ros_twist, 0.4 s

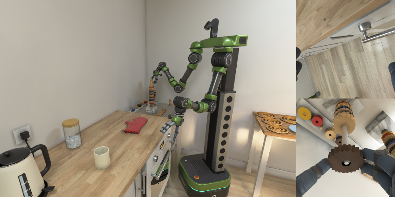R 465 -534 1164, 37 11 -92, -28 96 0, 43, tips 0 -30 145, 12 31 146, -12 29 146. L 583 464 982, 61 29 -74, -66 -32 -68, 126, tips 0 75 145, 12 -74 147, -12 -74 147. Base. Camera 894 1369 1513, -18 -94 -28, -98 19 -1

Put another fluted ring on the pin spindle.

right_twist: {linear: {x: 0.000, y: 0.001, z: -0.137}, angular: {x: 0.00, y: 0.00, z: 0.00}}
right_gripper: {position: 0.028}
right_thumb: {thumb_x: 0.000, thumb_y: 0.000, thumb_z: 0.000}
right_index: {index_x: 0.000, index_y: 0.000, index_z: 0.000}
right_middle: {middle_x: 0.000, middle_y: 0.000, middle_z: 0.000}
left_twist: {linear: {x: 0.000, y: 0.000, z: 0.000}, angular: {x: 0.00, y: 0.00, z: 0.00}}
left_gripper: {position: 0.126}
left_thumb: {thumb_x: 0.000, thumb_y: 0.000, thumb_z: 0.000}
left_index: {index_x: 0.000, index_y: 0.000, index_z: 0.000}
left_middle: {middle_x: 0.000, middle_y: 0.000, middle_z: 0.000}
cmd_vel: {linear: {x: 0.000, y: 0.000}, angular: {z: 0.000}}
